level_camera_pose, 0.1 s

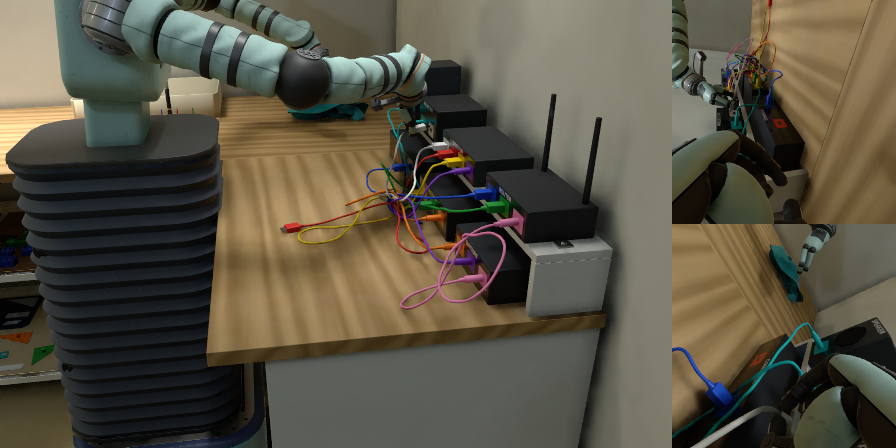R 158 411 1320, 25 97 9, -6 -7 100, 0, tips 16 31 90, 16 43 91, 6 38 52. L 17 413 1683, 60 79 14, -23 0 97, 8, tips 14 -25 90, 15 -54 92, 6 -37 62. Base. Camera 531, -1 43 90, 100 2 0
R540603580525597509494493600000t500500500i500500500m500500500 L504603671560579514477500597008t500500500i500500500m500500500 B500500500

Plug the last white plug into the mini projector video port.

R540603580524597508494493600000t500506497i501493496 L504603671560579514477500597007m500500499
